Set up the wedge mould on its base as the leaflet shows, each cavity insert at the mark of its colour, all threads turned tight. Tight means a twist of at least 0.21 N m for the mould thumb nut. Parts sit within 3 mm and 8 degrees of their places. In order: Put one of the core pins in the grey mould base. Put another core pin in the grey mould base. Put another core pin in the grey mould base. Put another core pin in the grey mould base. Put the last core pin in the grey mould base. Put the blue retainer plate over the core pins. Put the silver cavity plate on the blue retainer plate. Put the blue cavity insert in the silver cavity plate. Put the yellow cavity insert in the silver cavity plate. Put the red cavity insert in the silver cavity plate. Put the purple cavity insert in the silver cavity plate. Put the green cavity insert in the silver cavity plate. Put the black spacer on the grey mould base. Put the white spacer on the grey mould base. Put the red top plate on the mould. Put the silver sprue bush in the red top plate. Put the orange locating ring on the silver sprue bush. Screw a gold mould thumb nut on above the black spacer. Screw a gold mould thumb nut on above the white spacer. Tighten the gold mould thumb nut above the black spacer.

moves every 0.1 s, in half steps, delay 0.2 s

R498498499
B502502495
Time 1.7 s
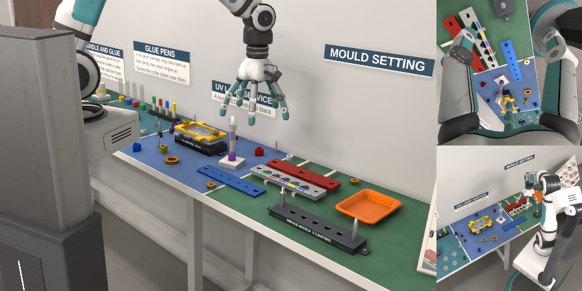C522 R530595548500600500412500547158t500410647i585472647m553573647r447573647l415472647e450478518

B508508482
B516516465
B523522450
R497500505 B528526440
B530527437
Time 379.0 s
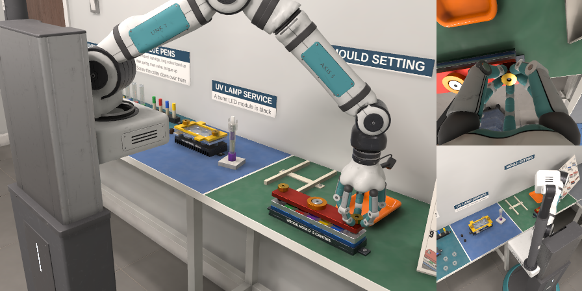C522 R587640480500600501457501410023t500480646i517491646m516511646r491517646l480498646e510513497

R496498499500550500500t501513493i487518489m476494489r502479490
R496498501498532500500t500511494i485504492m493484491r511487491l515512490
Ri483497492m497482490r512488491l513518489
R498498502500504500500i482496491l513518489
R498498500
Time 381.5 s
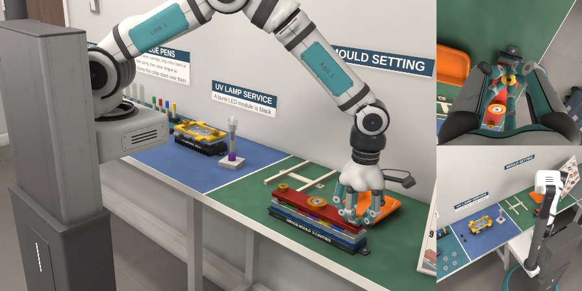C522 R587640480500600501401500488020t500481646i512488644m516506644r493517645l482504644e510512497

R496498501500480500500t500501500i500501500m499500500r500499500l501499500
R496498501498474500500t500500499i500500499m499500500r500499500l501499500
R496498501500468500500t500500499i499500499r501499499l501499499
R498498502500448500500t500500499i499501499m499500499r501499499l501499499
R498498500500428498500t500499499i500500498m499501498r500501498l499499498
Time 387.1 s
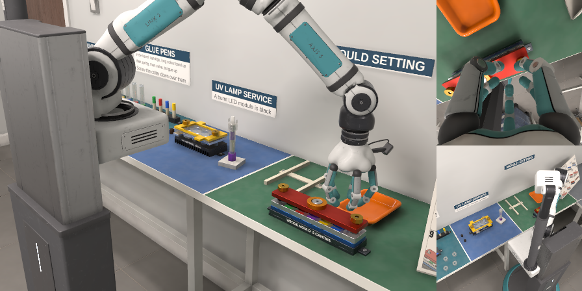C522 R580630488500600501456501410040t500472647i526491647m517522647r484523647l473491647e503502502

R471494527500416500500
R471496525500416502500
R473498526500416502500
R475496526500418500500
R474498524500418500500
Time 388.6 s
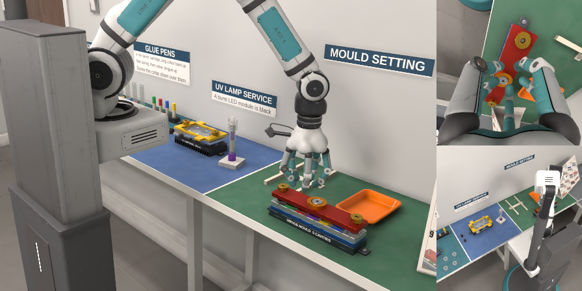C522 R559629510500600500593500537040t500472647i526491647m517522647r484523647l473491647e491490512

R463504536500422500500
R464508534500446500500
R466514531500474500500
R479510519500490500500
hold
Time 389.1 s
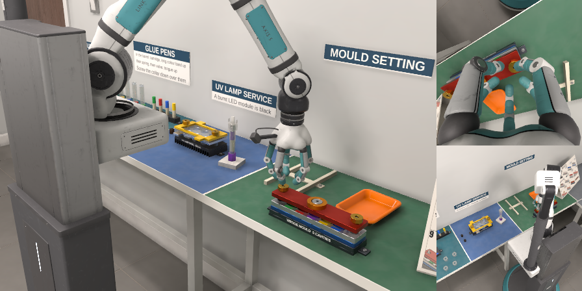C522 R550632519500600500558500582040t500472647i526491647m517522647r484523647l473491647e488488516

hold
hold
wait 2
R500500498
hold
hold
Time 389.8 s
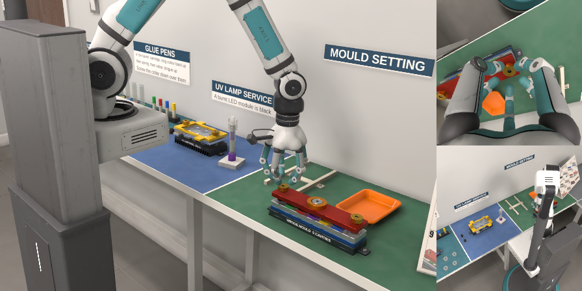C522 R549632520500600500557500582040t500472647i527491647m517522647r484523647l473491647e488488516

hold
R498510500
R498522500
R498524500
R498516500
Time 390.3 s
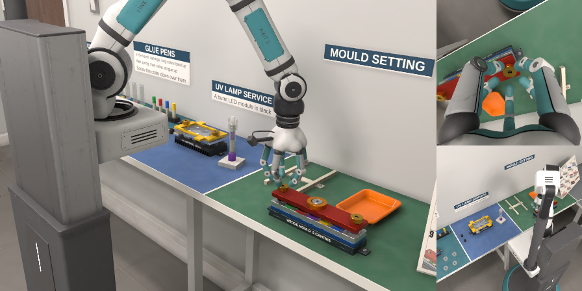C522 R549634520500600500557500582040t500472647i527491647m517522647r484523647l473491647e489488516

R498512500
R498510500
R498506498
hold
hold
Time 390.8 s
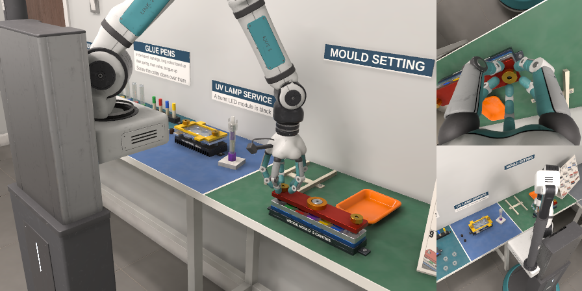C522 R549639520500600500557500582040t500472647i527491647m517522647r484523647l473491647e493491517

R498498500
R498498500500502500500t500502500i498501500m498499500r501498500l502500500
R498498500500512500500t500505500i495502500m496496500r503496500l505501500
R498498500500522500500t500505500i495502500
R498498500500526500500t500505500i495502500m497495500r503496500l505502500
R498498500500530500500t500505500i495502500m497495500r503496500l505502500
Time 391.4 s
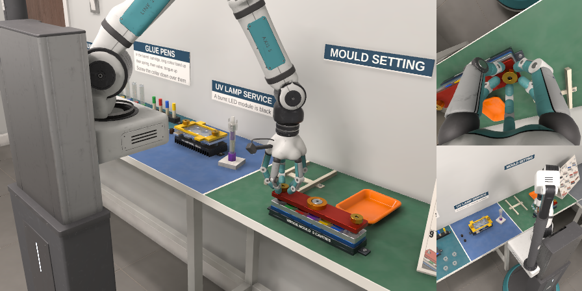C522 R549639520500600500564500577033t500476647i523492647m514520647r486520647l476492647e493491517

R498498500500536500500t500505500i495502500m498497500r503496500l505502500
R498498498500544500500t500505500m499500500r500499500l506502500
R498500498500548500500t500503498i495502497m495495497r502495497l505501497
R498500498500550498500t500508495i487505492m490489492r507488493l512503493
R500500500500552498500t500512493i481508488m485482488r511483489l518504489
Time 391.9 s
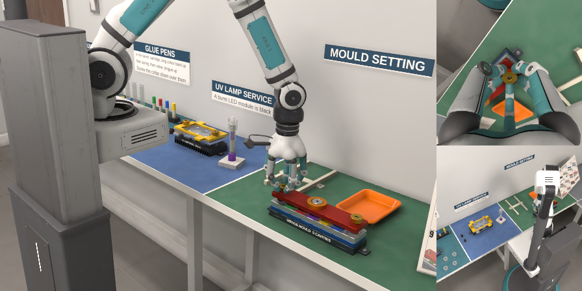C522 R549639520500600500585500553027t500480648i520493648m514518648r488518647l480495648e493491517

R500498500500552500500t500513493i480509488m485482487r511482489l519504489
R498498498500552500500t500513493
R498498498500552500500m486484488
R498498498500550500500i481510488
R498498498500550500500
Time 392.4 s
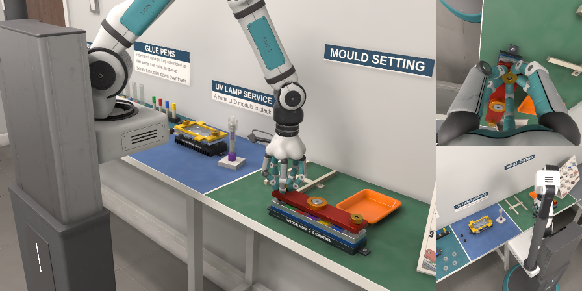C522 R549639520500600500600500501024t500481646i518492647m513516647r489517646l481494646e493491517

R498498498500552498500
R498498498500552498500
R498498498500552500500i482511488m485484488r509483489
R500498498500552500500
R500496498500552500500i482513488m484485488l519503489
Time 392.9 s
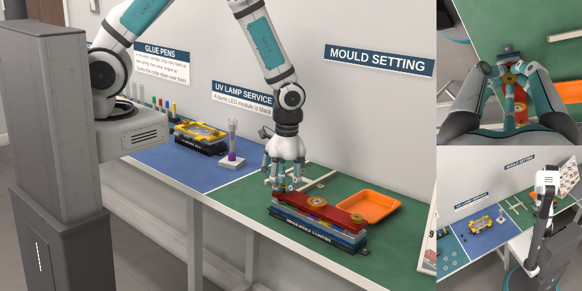C522 R549639520500600500589500454024t500481646i518492647m514515647r490517646l481495646e493491517

R500496498500552500500
R500498498500554498500
R500496498500554498500
R500496498500552500500i482514488r507482490l519501490
R500498498500550500500
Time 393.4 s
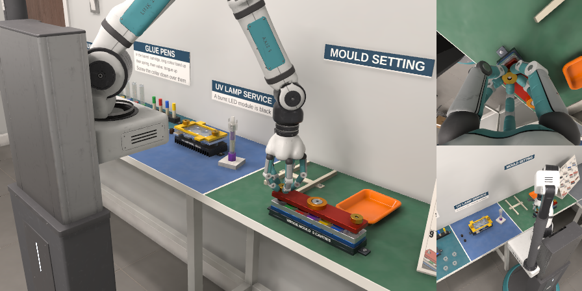C522 R549639520500600500557500418024t500481646i518491647m515515647r491518646l482495646e493491517

R500496498500540500500i483516488m482487488r506481490l519500490
R500496498500526500500
R500498498500520498500i483518488m481487488r505480490l519498490
R501496496500520498500
R498498498500494500500i484519487m481488488r504479489l519497490
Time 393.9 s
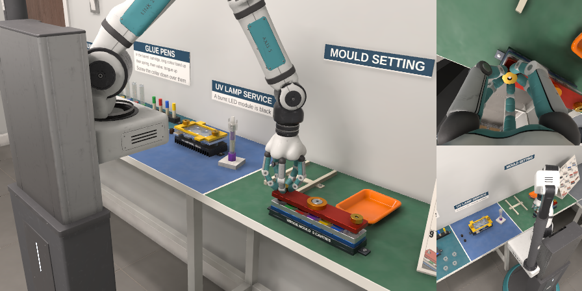C522 R549639520500600500528500404024t500481646i518491647m515514647r491518646l482496646e493491517

hold
hold
hold
hold
R498498498500512500500
R498498498500522500500
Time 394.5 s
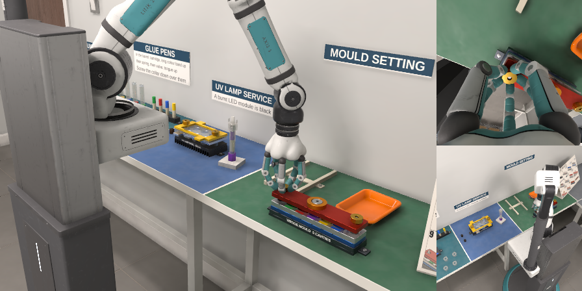C522 R549639520500600500532500405024t500481646i518492647m514515647r490517646l482494646e493491517

R498498498500524500500
R498498498500524500500t501513493m481488488r504479489l519498490
R498498498500516500500
R498498498500508500500
Rt501513492m480488488r503478488
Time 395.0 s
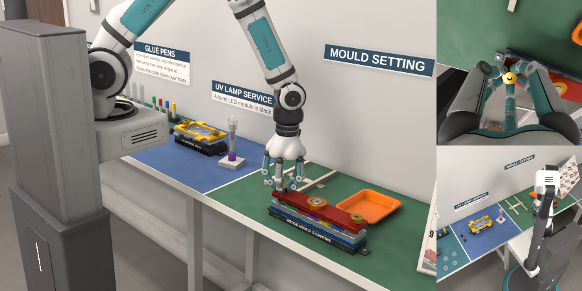C522 R549639520500600500516500401024t500481646i518492647m514515647r490518646l482494646e493491517

hold
Rt501510495i485511491m488489492r506485492l514501493
Rt500503499i496505498m495497498r501494498l505500498
Rt500500501i501500500m500501500r500500501l500499500
Rt500499500r499500500l500499500
Ri501501500m499501500r499500500l500499500
Rt500499499m500501499r498500499l499499499
Rt500498499i503501499m501503499r497502499l497499499
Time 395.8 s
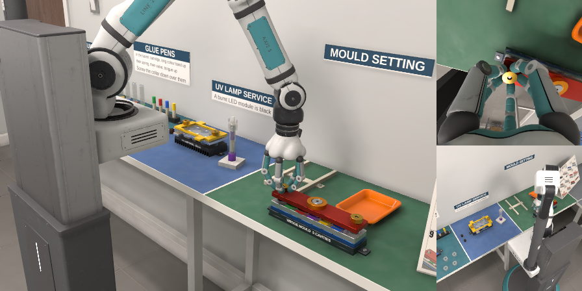C522 R549639520500600500515500401028t500478647i520489647m516516647r490519647l480493647e493491517

Rt500493499i507501499m503507499r494505499l493498499
Rt500493500i509501499r495505500l493498500
Ri506500500m501505501r496503501
R498496500l497499501
R498488500i500500501l499500501
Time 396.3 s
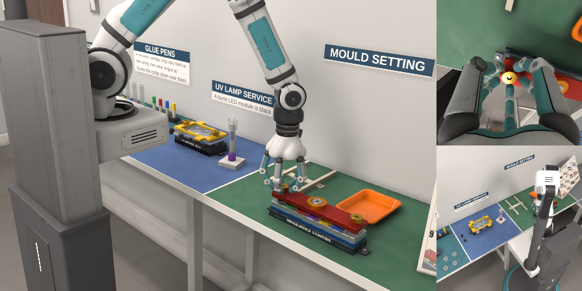C522 R549639520500600500514500401041t500471646i528491646m518522646r484523646l473491646e493491517

R498478500
R498464500
R498450500
R498428500
R498408500
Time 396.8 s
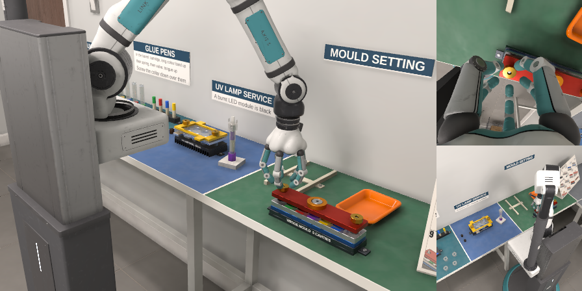C522 R549632520500600500514500401042t500471646i528491647m517524647r483524647l472491647e488487517

R498400500
R498406498
R498424498
R498446500
R500472500
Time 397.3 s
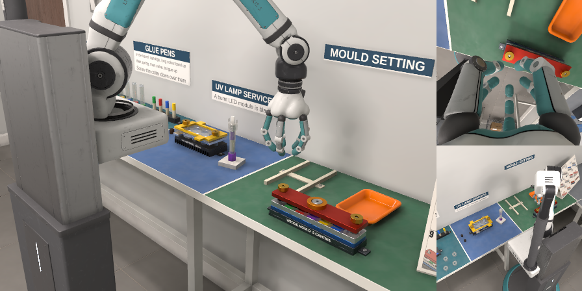C522 R549609520500600500514500401042t500471646i528491647m517524647r483524647l472491647e474479516

hold
hold
hold
hold
hold
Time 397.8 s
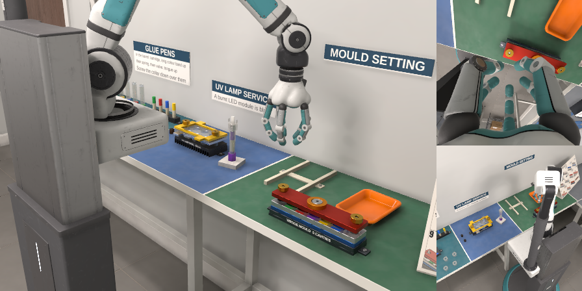C522 R549604520500600500514500401042t500471646i528491647m517524647r483524647l472491647e470478516

hold
hold
hold
hold
hold
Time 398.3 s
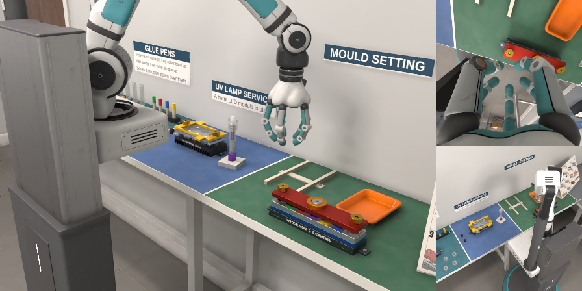C522 R549604520500600500514500401042t500471646i528491647m517524647r483524647l472491647e470478516

hold
hold
hold
hold
hold
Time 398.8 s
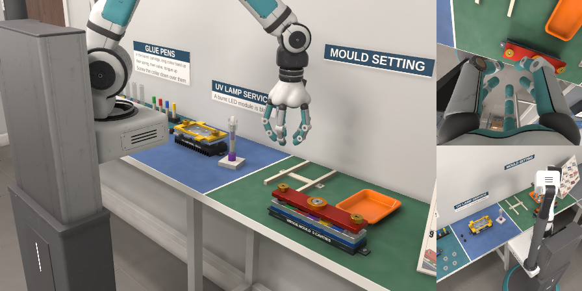C522 R549604520500600500514500401042t500471646i528491647m517524647r483524647l472491647e470478516

done
